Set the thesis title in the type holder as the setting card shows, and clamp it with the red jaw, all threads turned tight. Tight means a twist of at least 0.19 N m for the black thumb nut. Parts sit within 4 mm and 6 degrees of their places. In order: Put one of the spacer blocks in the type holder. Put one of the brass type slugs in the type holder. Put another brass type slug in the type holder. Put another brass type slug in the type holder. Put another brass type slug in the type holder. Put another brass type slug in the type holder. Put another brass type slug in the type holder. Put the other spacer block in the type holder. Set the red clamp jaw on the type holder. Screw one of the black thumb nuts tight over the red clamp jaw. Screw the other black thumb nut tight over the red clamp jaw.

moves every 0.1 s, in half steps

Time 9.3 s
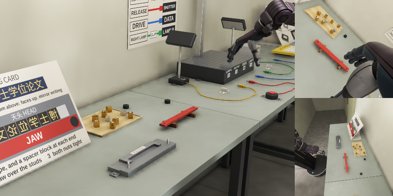C518 R583595637500600500415500552081t513490603i518589604m503590605r489590602l476588586e665564650

R498500498
Rm500499500
Ri498500500m500484499r500491501l500498501
Ri496500500m500463488r500464495l502480506
Ri496500500m501453468r502447473l505455497
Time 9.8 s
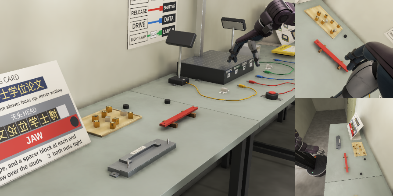C518 R583595637500600500415500552073t513490603i515589604m503561599r489564601l478575591e665564650

Ri497500500m502466463r502458456l506449473
Rl503469461
Rl502491469
Rm500499495l500500489
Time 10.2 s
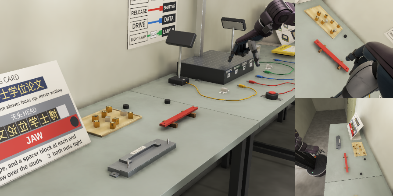C518 R583595637500600500415500552061t513489603i513589604m505537566r491533559l482533553e665564650

Rm500500496r500500496l501500496
R498494498r500501497
R498482498e502482498
R498466498r500500499e504464499
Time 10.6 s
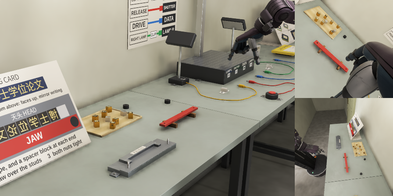C518 R583592637500600500415500552061t513489603i513589604m505537563r491534556l482533551e664563650

R498454498e504450499
R498444498e502448498
R500440498e502448500
R500448498e502452500
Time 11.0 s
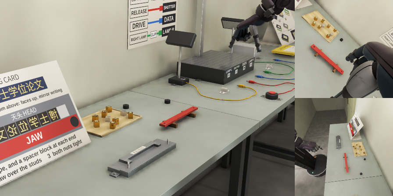C518 R583581637500600500415500552061t513489603i513589604m505537563r491534556l482532551e664553650

R498460498e502460498
R498462498e502462498
R498460498e502460498
R498458498e504456499
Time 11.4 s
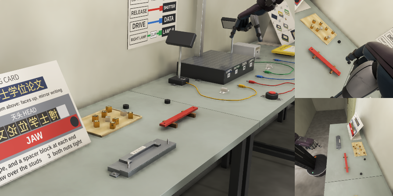C518 R583574637500600500415500552061t513489603i513589604m505537563r491534556l482532551e664545650

R498466498e507454497
R498480498e506464499
Re505486497
hold
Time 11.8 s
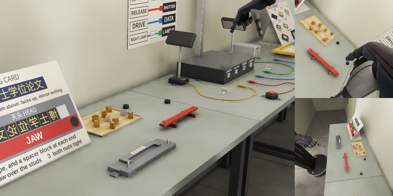C518 R583569637500600500415500552061t513489603i513589604m505537563r491534556l482532551e665538650

hold
hold
hold
B502498504
B508493513
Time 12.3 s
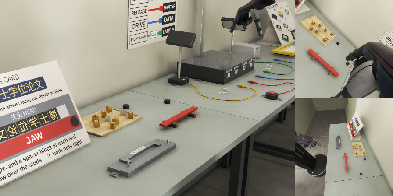C518 R582569637500600500414500552061t513489603i513589604m505537563r491534556l482532551e664539650

B516485527
B524478541
B531472553
B537468562
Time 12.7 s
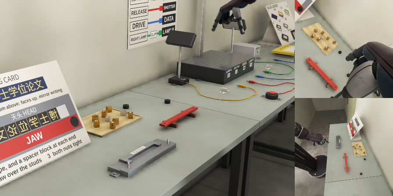C518 R565569644500600500409500540061t513489603i513589604m505537563r491534556l482532551e648539665

B542464570
R497498495 B546461576
B548460579
B547460578
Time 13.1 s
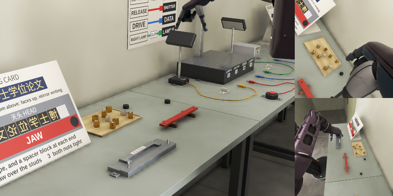C518 R534569651500600500402500520061t513489603i513589604m505537563r491534556l482532551e611539688

B545461576
B543463572
B538468564
B532472554
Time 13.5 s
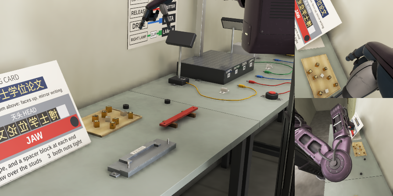C518 R507569650500600500400500502061t513489603i513589604m505537563r491534556l482532551e571539702

B525478542
B517484530
B509492515
hold
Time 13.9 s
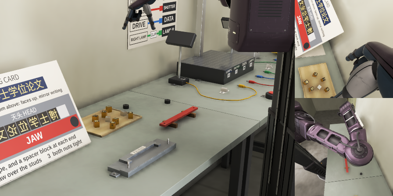C518 R493569648500600500400500492061t513489603i513589604m505537563r491534556l482532551e553539706

hold
hold
hold
hold
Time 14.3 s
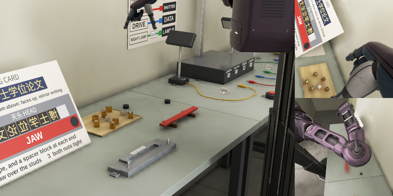C518 R494569648500600500400500492061t513489603i513589604m505537563r491534556l482532551e553539706

hold
hold
hold
R500506500500496500500t500506501i500494501
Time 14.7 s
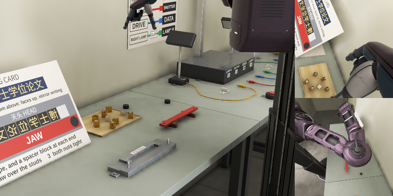C518 R494569648500600500400500492061t513489603i513589604m505537563r491534556l482532551e553539706

R497516505500492500500t500512501i500489501
R493532513500484500500t500514501i500485501
R492546519500478500500t500512500i500487500
R488564528500470500500t500512500i500487500
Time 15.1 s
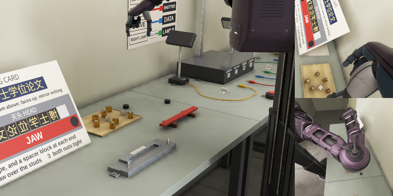C518 R493577651500600500402500480036t513505605i513571605m505537563r491534556l482532551e558537708

R485578534500466500500t500513500i500488500
R482598541500460500500t500504500i500497500
R480612549500458502500t501515498i501486498m500500498r500500498l500500498
R477620553500460502500t500502500i500497500m501500500r500500499l500500499
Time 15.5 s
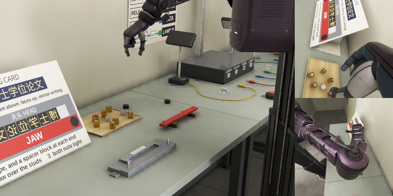C518 R489598661500600500412500453016t513519604i513558605m505537562r491534555l482533549e563536708

R477622553500464502500t500503500m500500501
R477624553500468500500t500509498i501492498m500500499
R478622551502474500500t499500500i499501500m499500500r500500501l500500501
R478622551502478502500
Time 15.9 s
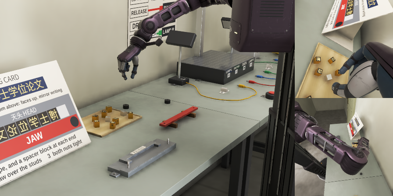C518 R485623672501600499423500436012t513522604i513556605m505537562r492533555l482533550e557546707

R480620549502482502500t500495501i499506501m500500501
R483606542502488502500
R485588532502492500500
R489564522
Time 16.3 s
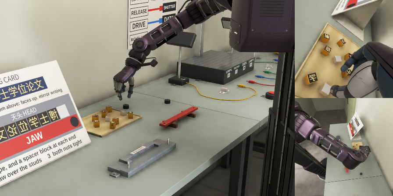C518 R481644680501600499429500430017t513519604i513560605m505537562r492533556l482533550e551561701

R493544513
R499528506
R500514500
R500506498
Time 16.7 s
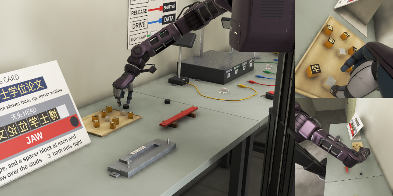C518 R480649682500600500429500430017t513519604i513560605m505537562r492533556l482533550e549567698

hold
hold
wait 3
R501496496
hold
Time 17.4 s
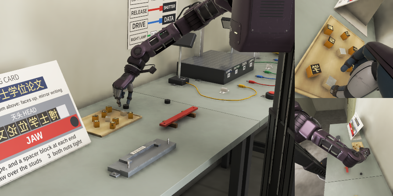C518 R480649682500600500429500430017t513519604i513560605m505537562r492533556l482533550e549567698

hold
hold
R500510498500498500500
R500522498e492512490
R500528498
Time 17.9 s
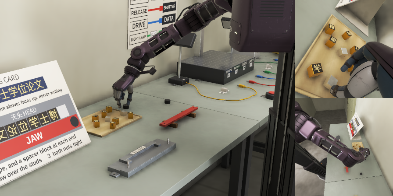C518 R480651682500600500429500429017t513519604i513560605m505537562r492533556l482533550e548568697

R498526500502500502500
R500522498
R502518498t500505500i500496500
R502512498
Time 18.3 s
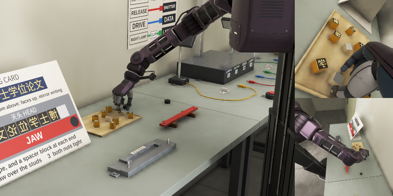C518 R480656682500600500429500429016t513520604i513560605m505537562r492533556l482533550e547572695

Rt500505500i500496500
R500500498t500504500i500496500
Rt500504500i500496500
Ri500496500
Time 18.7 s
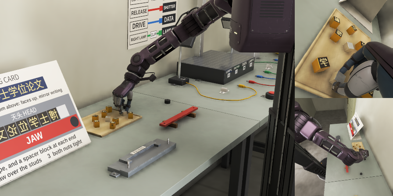C518 R480657682500600500429500429008t513525604i513555605m505537562r492533556l482533550e547572695

Rt500504500
Rt500503499i500496499r500500499
Rt500508497i501492497m500500498r500500498l500501498
R500500498t501511496i502488496m500500497r500500497l501500498
R500494498i502489497l501500498
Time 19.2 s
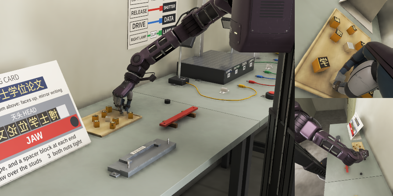C518 R480657682500600500429500429005t513527604i513553605m505537560r492533554l482533548e547572695

R500486498t501511497m500500497r500500497l501500498
R500472498
R501458496500498500500m500500497r500500498l500500498
R508450479500488500500r500500498l500500498
